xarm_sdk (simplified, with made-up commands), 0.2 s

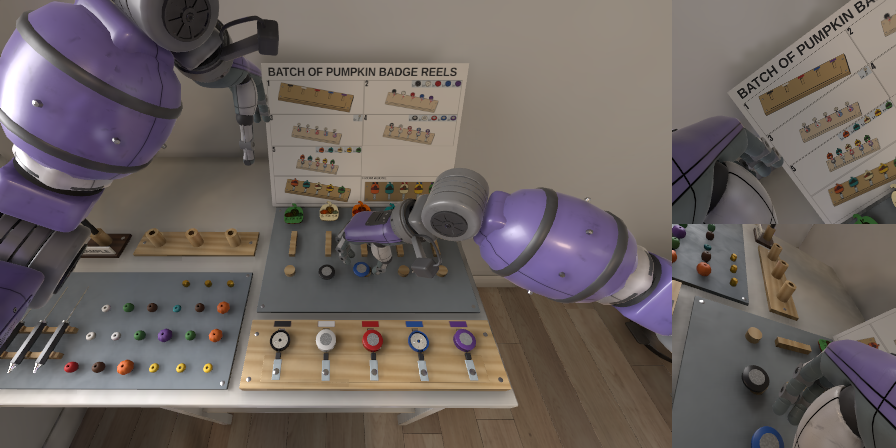R 453 -49 36, 0 0 -100, 50 87 0, 41, tips 15 18 125, 24 74 125, 6 75 125, -10 40 66. L 563 125 236, -1 0 -100, -100 0 1, 96, tips 15 12 123, 21 -106 124, 4 -106 125, -13 -107 122. Base. Head 0 50. Camera 177 0 477, 64 0 -77, 0 -100 0
right.set_servo_cartesian([452.6, -49.2, 36.0, -180.0, 0.1, 149.9])
right.set_gripper_position(364)
right.move_thumb(15.1, 18.4, 124.6)
right.move_index(23.6, 74.3, 125.1)
right.move_middle(6.0, 74.7, 124.9)
right.move_ring(-9.7, 40.1, 65.8)
left.set_servo_cartesian([563.3, 125.4, 235.6, 179.6, -0.1, -90.0])
left.set_gripper_position(850)
left.move_thumb(15.1, 12.0, 123.1)
left.move_index(21.1, -105.7, 124.2)
left.move_middle(4.0, -106.2, 125.3)
left.move_ring(-12.5, -106.9, 121.6)
base.move(0.0, 0.0, 0.0)
head.move(0.0, 50.0)

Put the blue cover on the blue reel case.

right.set_servo_cartesian([452.1, -50.3, 28.4, -180.0, 0.1, 149.9])
right.set_gripper_position(366)
right.move_thumb(14.4, 18.3, 124.6)
right.move_index(23.6, 73.9, 125.1)
right.move_middle(5.9, 74.7, 124.9)
right.move_ring(-9.7, 40.1, 65.7)
base.move(0.1, 0.0, 0.0)
